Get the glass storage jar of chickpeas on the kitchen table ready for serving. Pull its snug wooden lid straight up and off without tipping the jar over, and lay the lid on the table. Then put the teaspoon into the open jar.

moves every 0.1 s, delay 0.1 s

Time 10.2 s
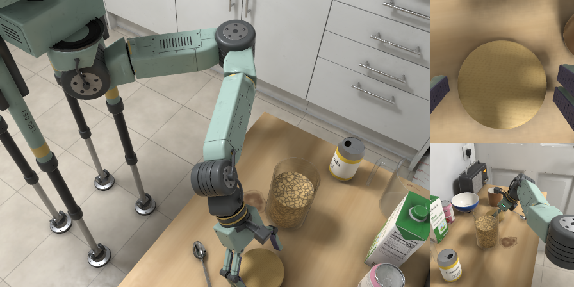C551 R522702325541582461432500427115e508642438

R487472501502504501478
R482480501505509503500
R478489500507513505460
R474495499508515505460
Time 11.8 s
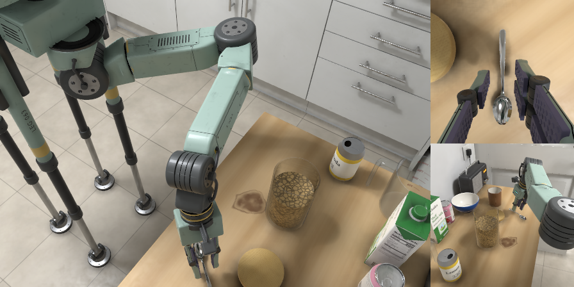C551 R493698325509596472405500469030e509637430

R500511500500499501495
R500514501
R501515501
R501512501
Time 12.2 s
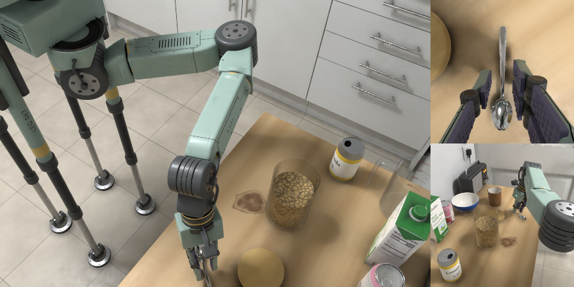C551 R493703325509596472405499468025e509640430

R500509500
hold
hold
R500501500500500500476
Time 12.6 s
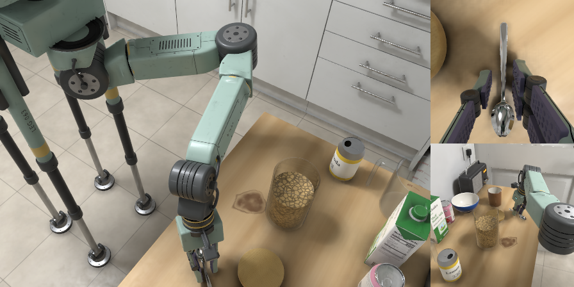C551 R493705325509596472405499468024e509641430

hold
hold
hold
hold
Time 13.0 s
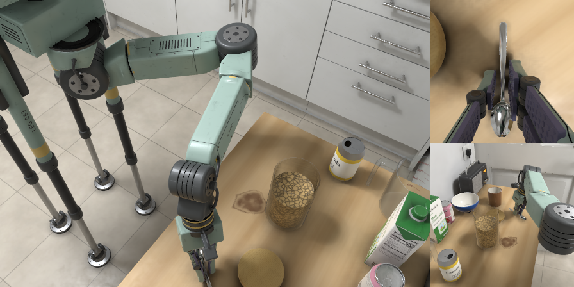C551 R493706325509596472405499468006e509641430

hold
hold
hold
R500499500
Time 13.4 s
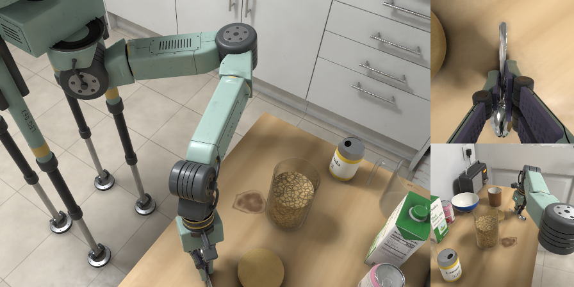C551 R493706325509596472405499468005e509641430

R500494500
R500488500
R500481500
R500477500
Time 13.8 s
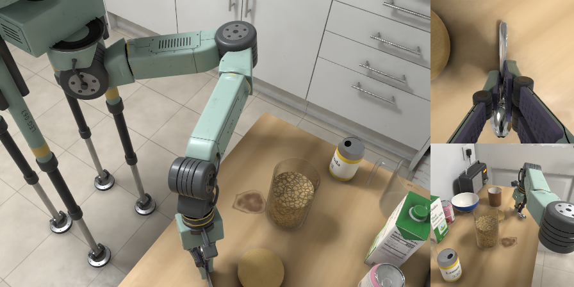C551 R493701325509596472405499468004e509639430

R500480500
R500486500
R500493500
hold
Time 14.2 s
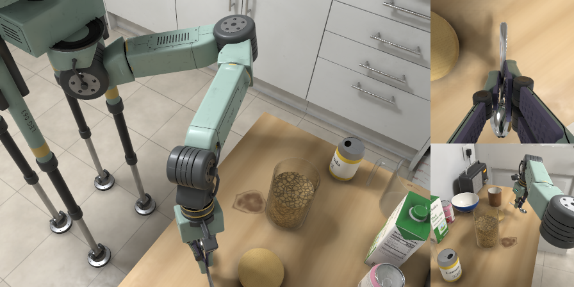C551 R493695325509596472405499468004e508635430

hold
hold
R505495503499498499500
R511488506497495497500
R518479511495492495500
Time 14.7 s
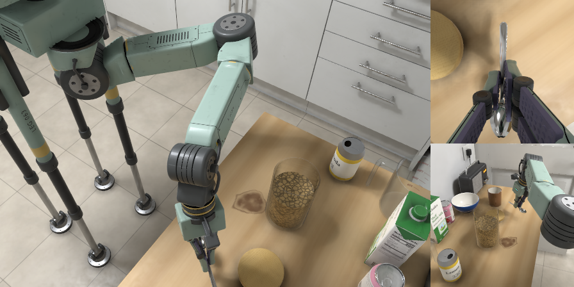C551 R495692326512595471406500465004e508634433

R524473515493489494500
R528469517492487494500
R531467519492486493500
R530467519492487493500
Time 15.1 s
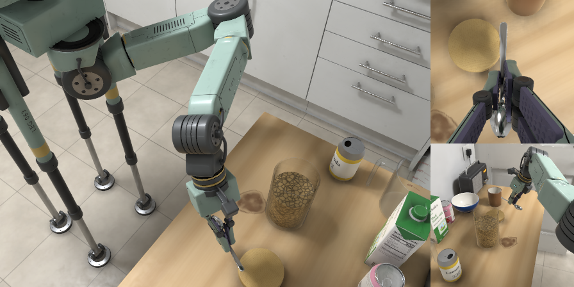C551 R507679334526589464415504448004e504629445

R531466519492487492500
R531466519492486492500
R531466519492486492500
R530470519492487492500
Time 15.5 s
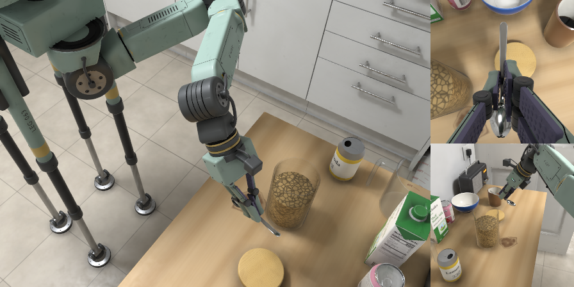C551 R520665342544581460428506431004e499624456

R532473520491486492500
R534479521491486493500
R535484522492487493500
R536490523492487493500
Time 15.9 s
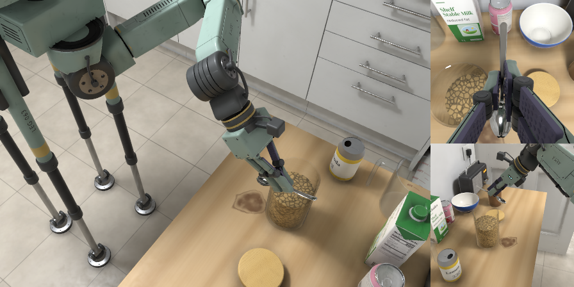C551 R534655351560570461443503418004e495623465

R533495522493488493500
R525499517495491495500
R516500510496494496500
R509500505
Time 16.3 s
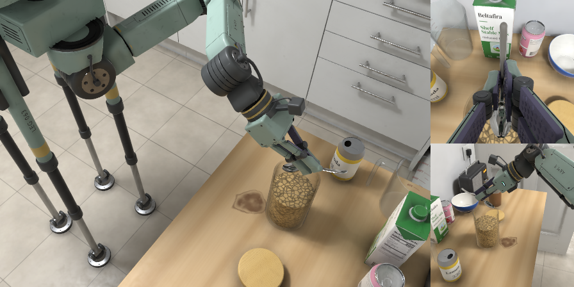C551 R546654359570562465456499410004e493626470

hold
hold
hold
R498508501
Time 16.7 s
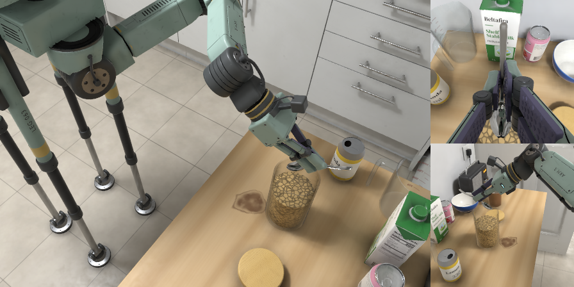C551 R546654359571561465456499410004e493627470

R497516502
R496524502
R495528502
R494527503
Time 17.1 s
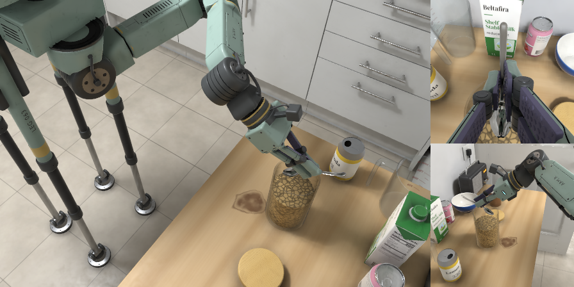C551 R545663360571561465456499410004e493631471

R495522503500499501500
R496515502
R497511501
hold
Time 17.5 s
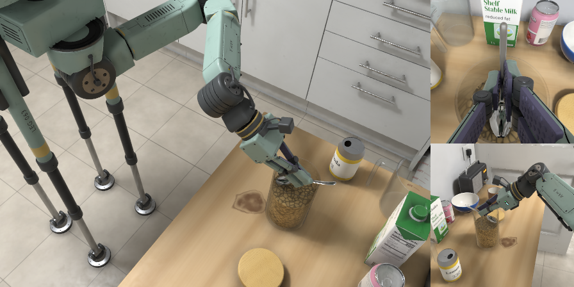C551 R543670361571561465457499410004e494635472

hold
R500500500
hold
R500500500500500500511
hold
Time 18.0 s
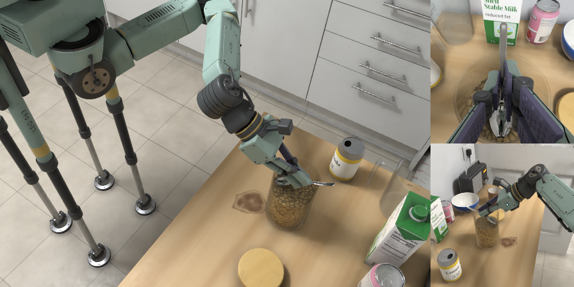C551 R543671361571561465457499410006e494635472

hold
hold
R500499500
R497494501
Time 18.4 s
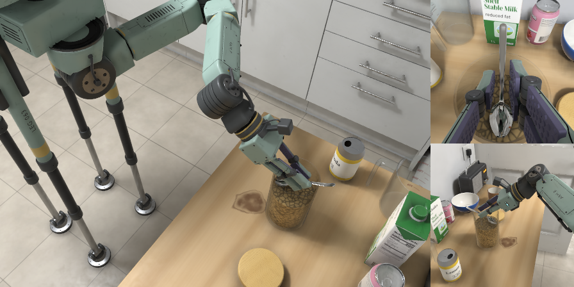C551 R543670361571561465457499410017e494635472

R494486503500500500510
R490477506e492484505
R486471507501500501540
R481468509503500505540
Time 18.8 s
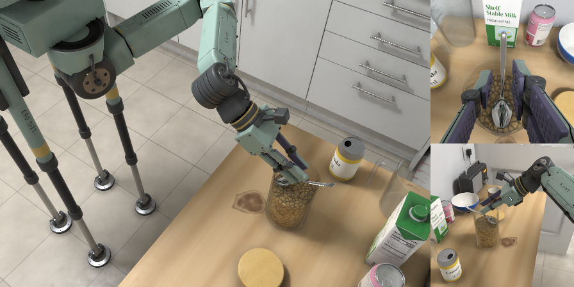C551 R538661363571562466457499410031e491629474

R477468512505500510540
R475468513507500514540
R474471512508500515540
R479478509507500513540
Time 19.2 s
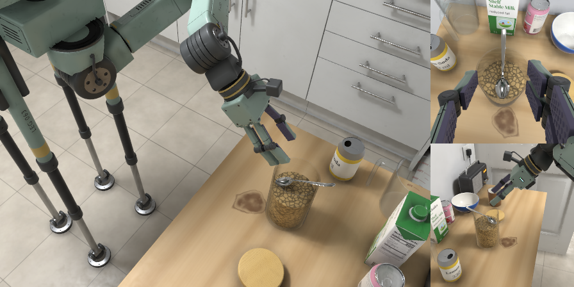C551 R528648368559576472457500410067e487619474

R486485507504500509540
R493492503502500505540
R497498501501500502536
hold
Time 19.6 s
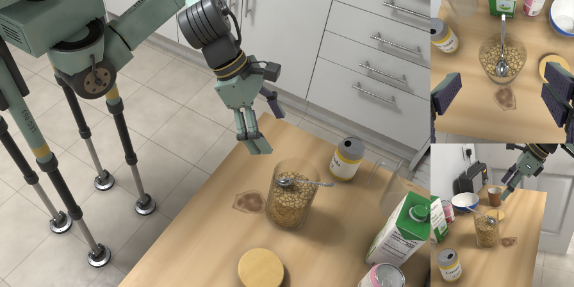C551 R524644370552582475457500410102e486616473

hold
hold
hold
hold
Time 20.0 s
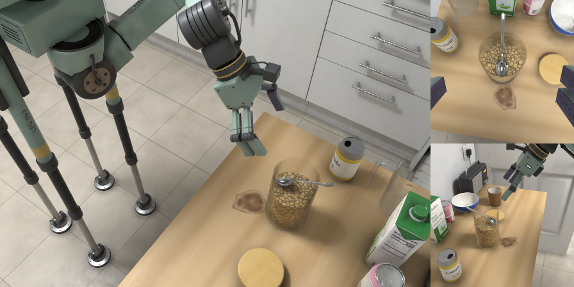C551 R524644370552582475457500410120e486616473

hold
hold
hold
hold
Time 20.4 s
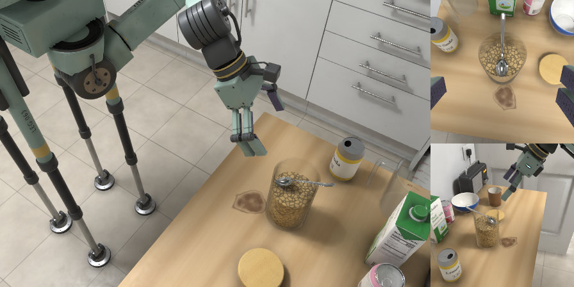C551 R524644370552582475457500410120e486616473

hold
hold
hold
hold
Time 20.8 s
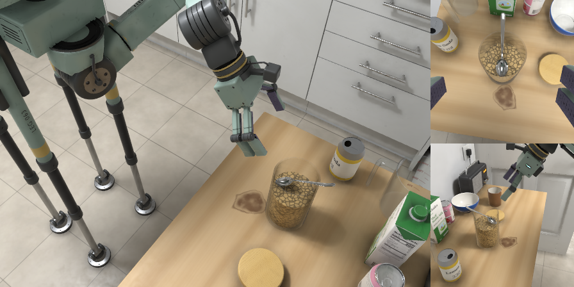C551 R524644370552582475457500410120e486616473

done
